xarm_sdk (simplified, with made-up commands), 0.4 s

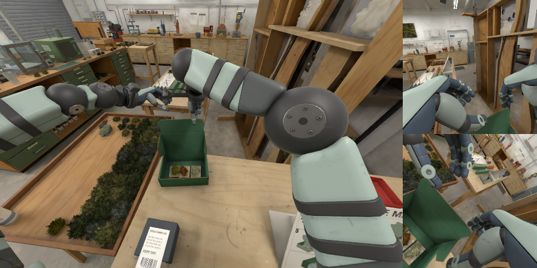R 567 30 352, -14 -1 -99, 99 4 -14, 65, tips 13 1 105, 17 78 106, 3 79 105, -10 79 102. L 584 129 399, 11 -74 -67, -99 1 -17, 36, tips 13 -15 104, 18 -63 106, 3 -64 105, -10 -64 102. Base. Head 0 43. Camera 137 1 664, 73 0 -68, 0 -100 0
right.set_servo_cartesian([566.9, 30.0, 351.8, -172.0, 0.2, 92.5])
right.set_gripper_position(686)
right.move_thumb(12.6, 0.8, 105.0)
right.move_index(17.4, 78.2, 105.6)
right.move_middle(3.5, 78.7, 105.3)
right.move_ring(-10.3, 79.3, 102.3)
left.set_servo_cartesian([584.2, 128.7, 399.5, -165.6, -46.6, -101.3])
left.set_gripper_position(376)
left.move_thumb(12.6, -15.3, 104.4)
left.move_index(17.5, -63.5, 105.8)
left.move_middle(3.3, -63.7, 105.3)
left.move_ring(-10.4, -63.8, 102.1)
base.move(0.0, 0.0, 0.0)
head.move(0.0, 42.9)

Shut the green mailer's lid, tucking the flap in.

right.set_servo_cartesian([568.2, 31.3, 350.8, -171.9, 0.2, 92.4])
right.set_gripper_position(694)
right.move_thumb(12.7, 0.5, 105.0)
right.move_index(17.3, 78.4, 105.5)
right.move_middle(3.5, 79.3, 105.3)
right.move_ring(-10.4, 79.3, 102.4)
left.set_servo_cartesian([615.1, 165.6, 341.2, -171.4, -48.2, -93.5])
left.set_gripper_position(375)
left.move_thumb(12.5, -15.1, 104.8)
left.move_index(17.6, -63.4, 105.8)
left.move_middle(3.3, -63.6, 105.4)
left.move_ring(-10.5, -63.3, 102.0)
base.move(0.3, 0.1, 0.0)
